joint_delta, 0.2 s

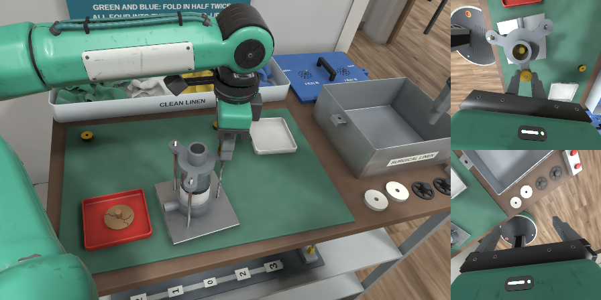R joints 107 44 -88 100 -75 102 -122, 571 -221 259, 0 0 -100, 0 -100 0, 110. L joints 98 49 -86 119 100 -96 -8, 486 194 176, 0 -1 -100, 98 18 -1, 23. Torso joints 590. Base. Camera 77 190 591, 70 1 -72, 13 -98 12

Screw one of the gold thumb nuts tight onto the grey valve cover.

R500500500501500500500500 L495501505501499499270490 B500500500
